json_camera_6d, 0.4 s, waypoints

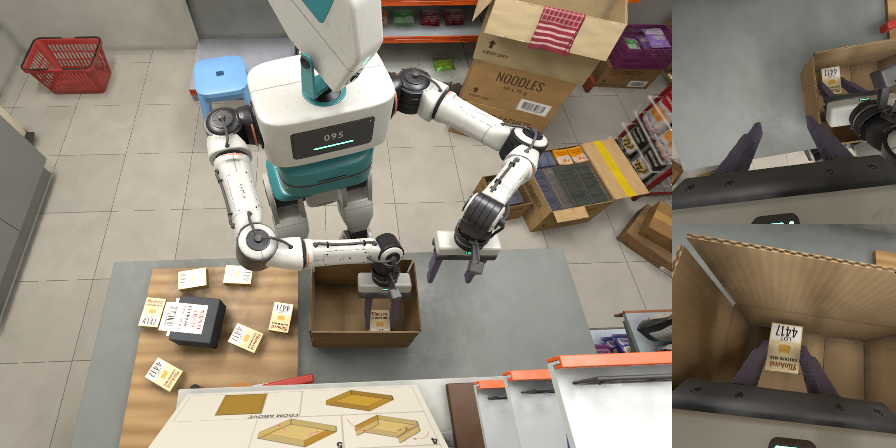R 119 269 1063, -1 81 58, -100 0 -1, 54. L 274 128 944, -1 58 82, -100 -1 -1, 80. Base. Camera 1124, 1 -46 -89
{"right": {"position": [0.119, 0.269, 1.063], "rotation": [0.005, 0.585, -0.811, -1.000, -0.005, -0.010], "gripper": 0.054}, "left": {"position": [0.274, 0.128, 0.944], "rotation": [-0.002, 0.815, -0.579, -1.000, -0.008, -0.008], "gripper": 0.080}, "base": [0.000, 0.000, 0.000]}

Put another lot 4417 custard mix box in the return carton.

{"right": {"position": [0.119, 0.269, 1.063], "rotation": [0.004, 0.585, -0.811, -1.000, -0.005, -0.009], "gripper": 0.075}, "left": {"position": [0.274, 0.128, 0.945], "rotation": [-0.002, 0.816, -0.578, -1.000, -0.007, -0.007], "gripper": 0.080}, "base": [0.000, 0.000, 0.000]}
